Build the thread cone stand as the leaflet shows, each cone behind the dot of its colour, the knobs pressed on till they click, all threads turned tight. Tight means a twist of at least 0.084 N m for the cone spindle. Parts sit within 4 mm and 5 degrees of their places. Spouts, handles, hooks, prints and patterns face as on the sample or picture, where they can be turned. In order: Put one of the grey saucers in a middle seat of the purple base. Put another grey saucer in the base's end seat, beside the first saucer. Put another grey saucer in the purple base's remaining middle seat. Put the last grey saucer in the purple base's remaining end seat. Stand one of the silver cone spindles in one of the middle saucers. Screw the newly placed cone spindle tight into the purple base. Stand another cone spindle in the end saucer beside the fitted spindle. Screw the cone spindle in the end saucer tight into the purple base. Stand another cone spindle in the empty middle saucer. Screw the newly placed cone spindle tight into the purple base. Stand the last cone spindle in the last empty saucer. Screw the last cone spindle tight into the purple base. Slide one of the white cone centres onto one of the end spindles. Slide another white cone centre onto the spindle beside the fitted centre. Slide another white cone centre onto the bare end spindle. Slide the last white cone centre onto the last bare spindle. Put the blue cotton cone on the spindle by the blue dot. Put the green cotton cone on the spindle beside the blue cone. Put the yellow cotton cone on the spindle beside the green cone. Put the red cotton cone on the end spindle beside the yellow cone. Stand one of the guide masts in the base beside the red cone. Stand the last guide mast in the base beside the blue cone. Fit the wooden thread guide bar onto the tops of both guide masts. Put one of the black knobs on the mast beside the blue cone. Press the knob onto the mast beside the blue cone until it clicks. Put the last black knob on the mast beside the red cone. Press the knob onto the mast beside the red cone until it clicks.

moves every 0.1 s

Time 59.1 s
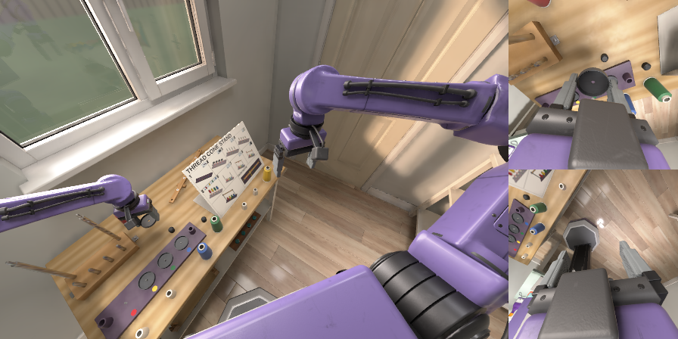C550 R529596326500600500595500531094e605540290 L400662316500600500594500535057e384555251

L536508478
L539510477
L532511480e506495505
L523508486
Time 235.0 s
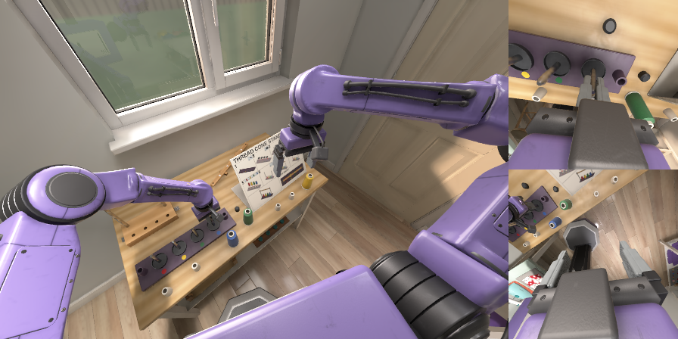C550 R529596326500600500595500531094e605540290 L454682327500600500585500553011e424563281

L500500499500571500500
L500500499500571500500e477518496
L500500499499571500500
L500500499499571500500
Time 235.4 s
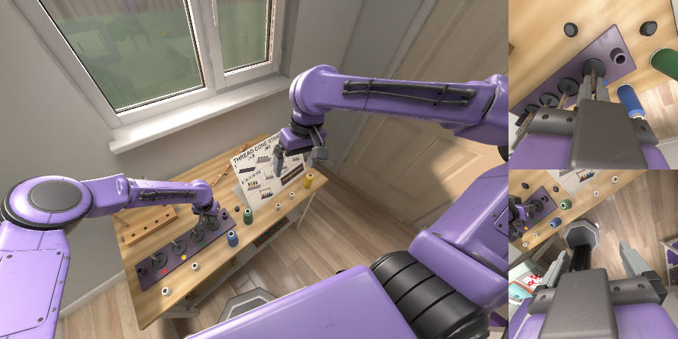C550 R529596326500600500595500531094e605540290 L454682327500600500597500474011e416568280

L500500499500571500500e482518495
L500500499500571500500
L500500499500571500500
L500500499500572500500e487515495
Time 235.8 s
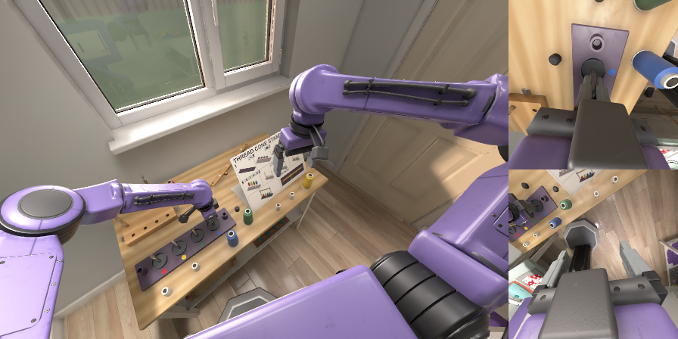C550 R529596326500600500595500531094e605540290 L454682327500600500546500411011e410573278

L500500499500572500500
L500500499500572500500e488516495
L500500499500571500500
L500500499500571500500e492515496
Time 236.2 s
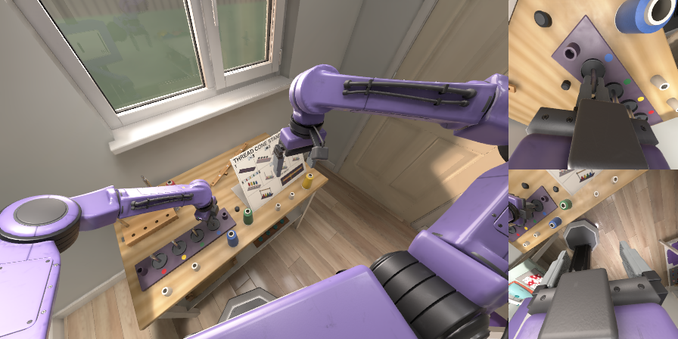C550 R529596326500600500595500531094e605540290 L454682327500600500466500406011e407579277

L500500499500571500500
L500500500500571500500e491514494
L500500500500572500500
L500500500500572500500e492514494
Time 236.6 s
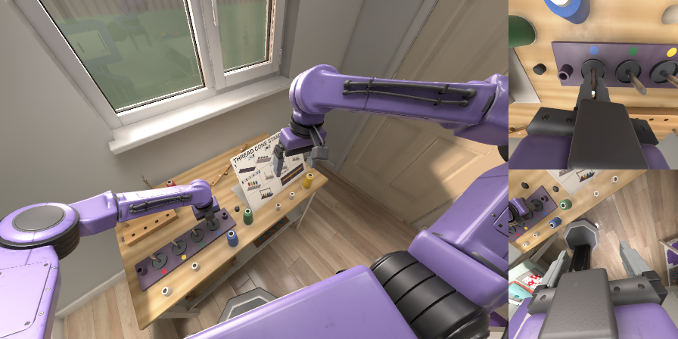C550 R529596326500600500595500531094e605540290 L454682327500600500412500452011e404583275

L500500500500572500500
L500500500500571500500
L500500500500571500500e495511495
L500500500500571500500
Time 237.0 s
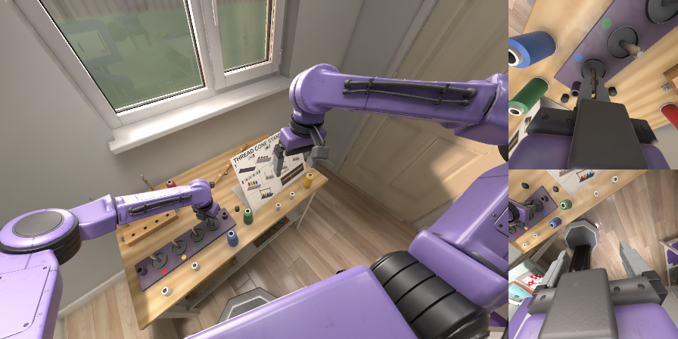C550 R529596326500600500595500531094e605540290 L454682327500600500409500542011e402586274

L500500500500571500500e496513495
L500500500500559500500
L500500500500537500500
hold
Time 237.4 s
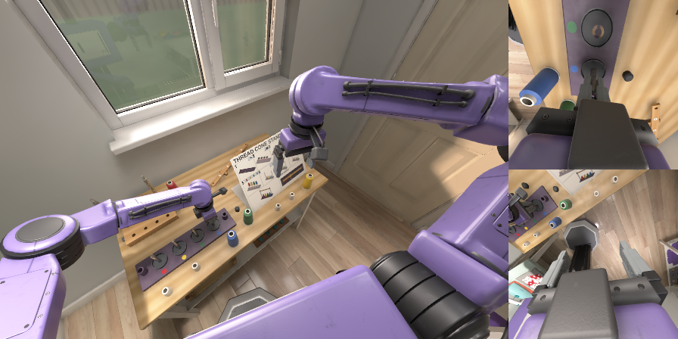C550 R529596326500600500595500531094e605540290 L454683327500600500449500586011e401590273

L500500499500506500500
hold
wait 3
L500500499500501500511
hold
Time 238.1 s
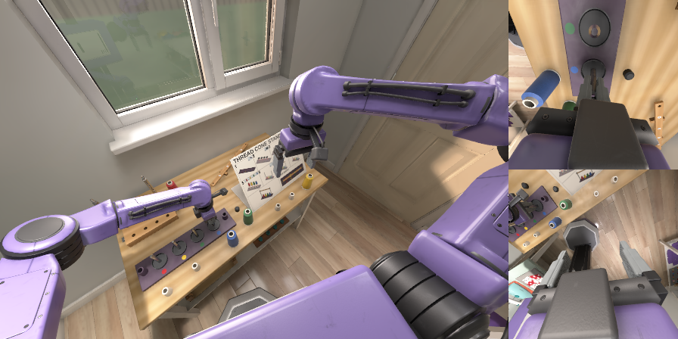C550 R529596326500600500595500531094e605540290 L454683327500600500452500588011e401590273

hold
hold
L500500500
hold
L500500501500492500500
